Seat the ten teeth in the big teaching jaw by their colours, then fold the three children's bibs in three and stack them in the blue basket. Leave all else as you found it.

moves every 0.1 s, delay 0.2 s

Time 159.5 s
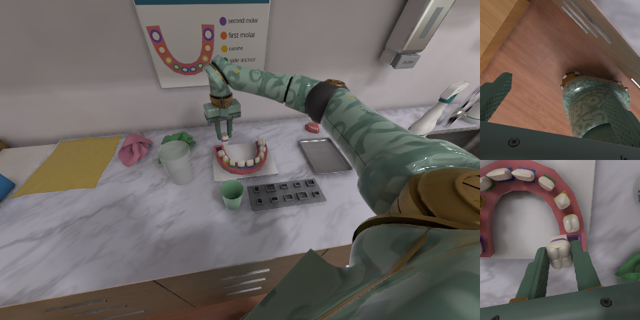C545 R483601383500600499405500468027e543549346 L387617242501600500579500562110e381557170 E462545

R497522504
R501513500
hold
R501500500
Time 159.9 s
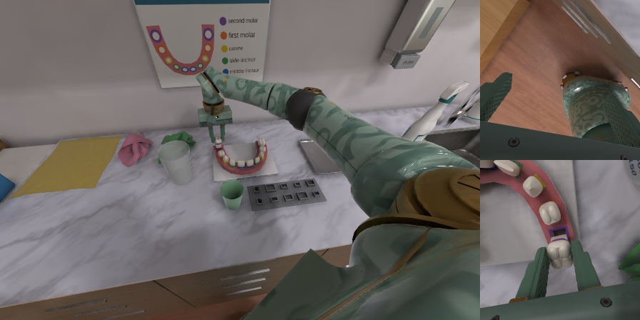C545 R479610386500600500403500475027e538553345 L387617242501600500579500562110e381557170 E462545

hold
R501500499501500500500
R501501499503500501500
R501502499505500502500
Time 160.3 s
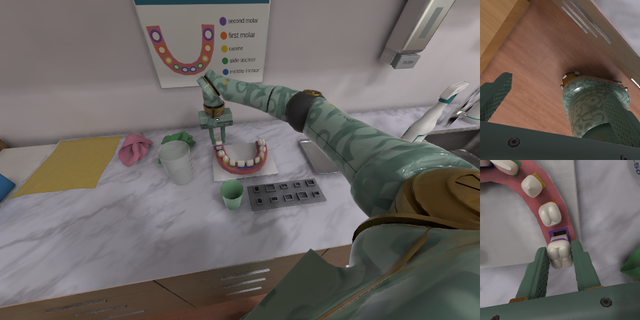C545 R479611385500600500403500475027e539553345 L387617242501600500579500562110e381557170 E462545

R501503499
R501503499
R500504499
R500504500
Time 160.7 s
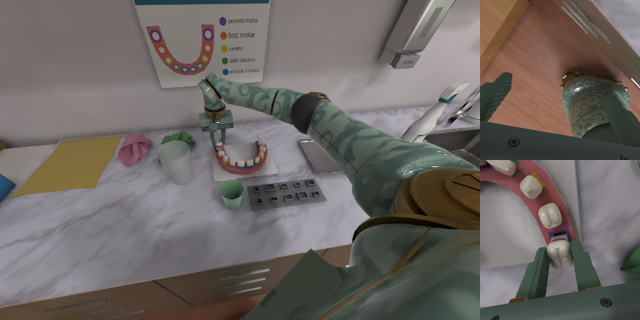C545 R479612385498600505403500475027e542555345 L386617242501600500579500562110e381557170 E462545

R500505500
R501505500
hold
hold
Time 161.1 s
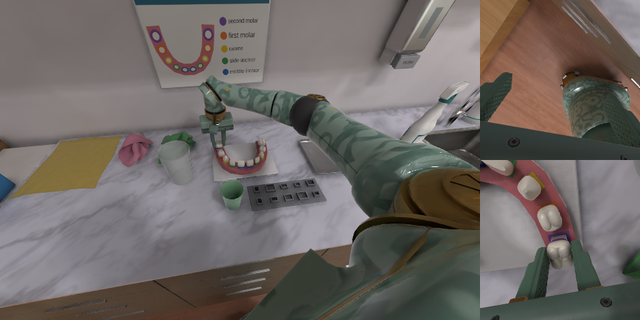C545 R479615385499600505403500475027e541556345 L387617242501600500579500562110e381557170 E462545

hold
R500502500
R500505500
R500507500
R500507500
